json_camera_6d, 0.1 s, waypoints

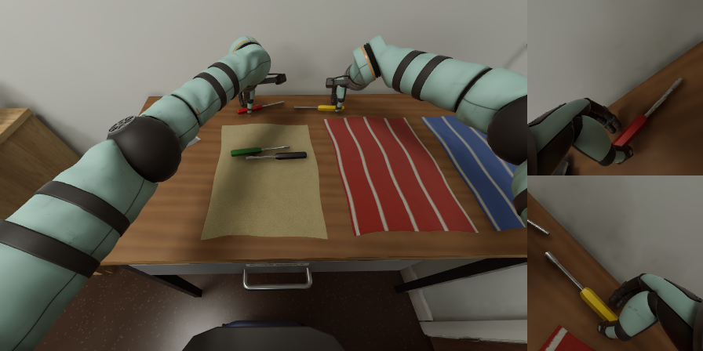R 223 -219 636, 0 59 81, 5 -81 59, 30, tips 12 18 105, 18 61 105, 3 61 105. L -51 -213 634, 0 59 80, 34 76 -56, 30, tips 13 -18 104, 17 -61 105, 3 -61 105. Base. Head 0 39. Camera 526, 0 -59 -81
{"right": {"position": [0.223, -0.219, 0.636], "rotation": [-0.999, -0.039, 0.032, 0.051, -0.808, 0.586], "gripper": 0.030, "thumb": [0.012, 0.018, 0.105], "index": [0.018, 0.061, 0.105], "middle": [0.003, 0.061, 0.105]}, "left": {"position": [-0.051, -0.213, 0.634], "rotation": [0.942, -0.272, 0.199, 0.336, 0.757, -0.560], "gripper": 0.030, "thumb": [0.013, -0.018, 0.104], "index": [0.017, -0.061, 0.105], "middle": [0.003, -0.061, 0.105]}, "base": [0.000, 0.000, 0.000], "head": [-0.002, 0.680]}

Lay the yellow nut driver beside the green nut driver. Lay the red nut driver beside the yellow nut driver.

{"right": {"position": [0.224, -0.214, 0.642], "rotation": [-0.999, -0.039, 0.033, 0.051, -0.808, 0.586], "gripper": 0.030, "thumb": [0.013, 0.018, 0.105], "index": [0.018, 0.061, 0.105], "middle": [0.003, 0.061, 0.105]}, "left": {"position": [-0.050, -0.208, 0.640], "rotation": [0.942, -0.271, 0.199, 0.336, 0.757, -0.560], "gripper": 0.030, "thumb": [0.013, -0.018, 0.104], "index": [0.017, -0.061, 0.105], "middle": [0.003, -0.062, 0.105]}, "base": [0.001, 0.000, -0.001], "head": [-0.015, 0.678]}
